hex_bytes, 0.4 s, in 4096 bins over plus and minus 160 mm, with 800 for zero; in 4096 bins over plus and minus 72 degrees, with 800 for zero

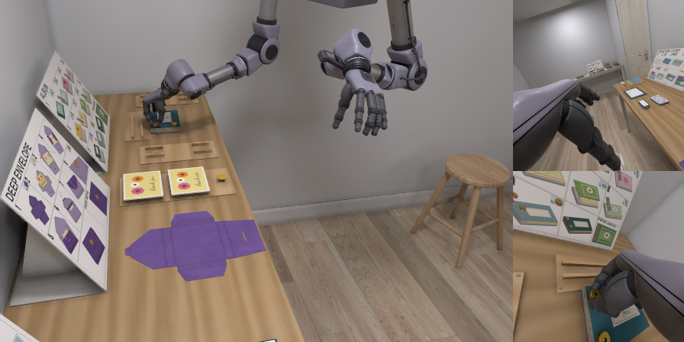R -339 711 1546, -2 100 0, -90 -1 43, 12, tips 15 31 125, 21 58 125, 5 57 126, -12 43 56, -28 40 51. L 223 452 989, -24 87 -42, -33 34 88, 96, tips 15 12 123, 26 -105 124, 5 -106 125, -16 -106 122, -40 -102 103. Base. Camera 752, 1 50 86, 100 -3 0

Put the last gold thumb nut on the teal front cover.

7E97FB8038027E3D88FFF800800800800800800800800800800800800800800800800800800800800800000800800800800800800800800800800800800800800800800800800
